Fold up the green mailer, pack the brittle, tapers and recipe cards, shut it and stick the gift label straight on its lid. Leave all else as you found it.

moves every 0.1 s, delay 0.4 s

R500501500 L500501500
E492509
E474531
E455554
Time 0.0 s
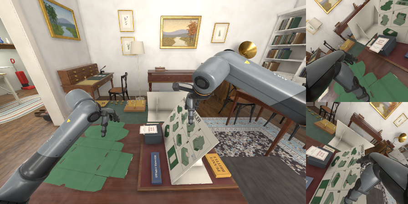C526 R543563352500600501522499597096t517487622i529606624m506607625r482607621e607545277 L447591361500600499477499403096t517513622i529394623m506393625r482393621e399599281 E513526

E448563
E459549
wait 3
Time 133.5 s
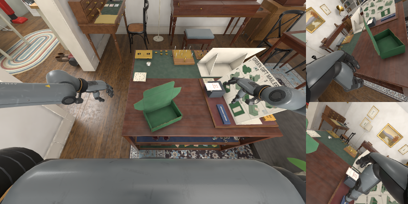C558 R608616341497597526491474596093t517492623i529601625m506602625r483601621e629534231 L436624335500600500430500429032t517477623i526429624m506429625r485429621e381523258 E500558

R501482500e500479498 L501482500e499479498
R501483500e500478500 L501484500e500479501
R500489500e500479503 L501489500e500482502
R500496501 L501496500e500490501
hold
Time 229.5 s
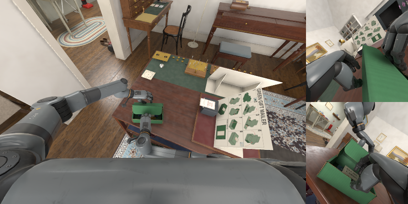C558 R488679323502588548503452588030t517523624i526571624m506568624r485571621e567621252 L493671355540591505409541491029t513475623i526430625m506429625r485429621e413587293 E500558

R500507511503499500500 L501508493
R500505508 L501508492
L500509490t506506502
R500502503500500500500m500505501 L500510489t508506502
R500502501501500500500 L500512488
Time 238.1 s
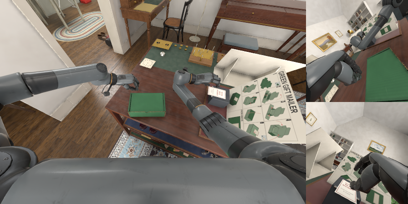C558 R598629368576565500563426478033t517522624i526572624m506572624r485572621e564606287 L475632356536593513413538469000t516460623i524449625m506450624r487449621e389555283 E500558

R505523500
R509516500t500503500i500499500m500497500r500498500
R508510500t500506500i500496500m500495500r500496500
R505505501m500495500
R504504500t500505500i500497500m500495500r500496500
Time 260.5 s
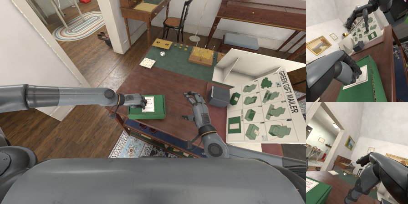C558 R542613316471563572507426567096t516487622i529604624m506607624r482607621e629566234 L483640328536593509411537475000t515453620i524446625m506444626r486441623e383553274 E500558

L459476497m500496499
L460477497
L475486498
L491496500
L499501501
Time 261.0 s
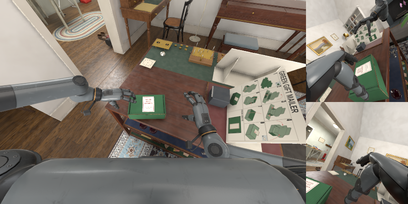C558 R542612316471563572507426567096t516487622i529604624m506607624r482607621e629566234 L459625326535593510410537476096t517511623i529395624m506394625r482394622e377541256 E500558

hold
hold
hold
hold
hold
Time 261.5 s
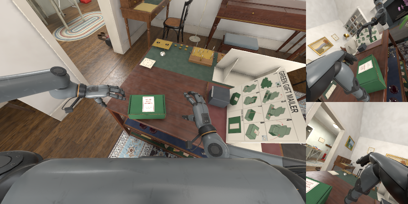C558 R542612316471563572507426567096t516487622i529604624m506607624r482607621e629566234 L451620325536593510410537476096t517513622i529394623m506393625r482393621e377537253 E500558

hold
hold
R500501500
hold
hold
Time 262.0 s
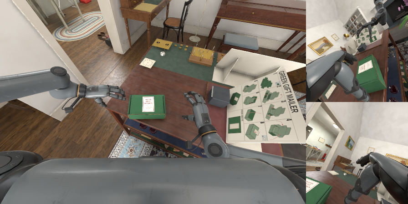C558 R543612316471563572507426567096t516487622i529604624m506607624r482607621e630566234 L451620325536593510410537476096t517513622i529394623m506393625r482393621e377537253 E500558

hold
hold
hold
hold
hold
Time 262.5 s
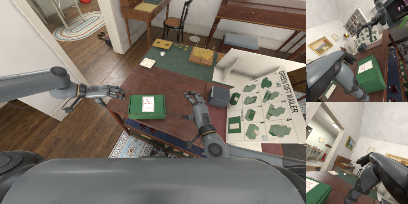C558 R543612316471563572507426567096t516487622i529604624m506607624r482607621e630566234 L451620325536593510410537476096t517513622i529394623m506393625r482393621e377537253 E500558

hold
hold
hold
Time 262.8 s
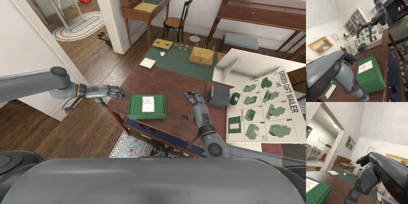C558 R542612316471563572507426567096t516487622i529604624m506607624r482607621e629566234 L451620325536593510410537476096t517513622i529394623m506393625r482393621e377537253 E500558

hold
hold
hold
hold
hold
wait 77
done
